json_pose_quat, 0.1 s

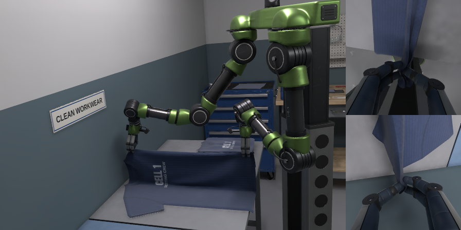R 659 -379 196, 24 16 -96, 40 88 25, 0, tips 0 -6 142, 12 7 144, -12 7 144. L 135 -89 195, 6 11 -99, -45 -88 -13, 0, tips 0 6 142, 12 -9 144, -12 -8 144. Base. Camera 707 1365 805, -16 -96 -25, -98 18 -9
{"right": {"position": [0.659, -0.379, 0.196], "rotation": [0.101, 0.220, 0.964, 0.107], "gripper": 0.000, "thumb": [0.000, -0.006, 0.142], "index": [0.012, 0.007, 0.144], "middle": [-0.012, 0.007, 0.144]}, "left": {"position": [0.135, -0.089, 0.195], "rotation": [0.060, -0.971, 0.233, -0.019], "gripper": 0.000, "thumb": [0.000, 0.006, 0.142], "index": [0.012, -0.009, 0.144], "middle": [-0.012, -0.008, 0.144]}, "base": [0.000, 0.000, 0.000]}

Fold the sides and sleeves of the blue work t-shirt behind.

{"right": {"position": [0.670, -0.361, 0.216], "rotation": [0.109, 0.220, 0.962, 0.121], "thumb": [0.000, 0.015, 0.128], "index": [0.012, -0.010, 0.135], "middle": [-0.012, -0.012, 0.135]}, "left": {"position": [0.145, -0.070, 0.216], "rotation": [0.073, -0.970, 0.233, -0.022], "thumb": [0.000, -0.016, 0.128], "index": [0.012, 0.010, 0.135], "middle": [-0.012, 0.011, 0.134]}}
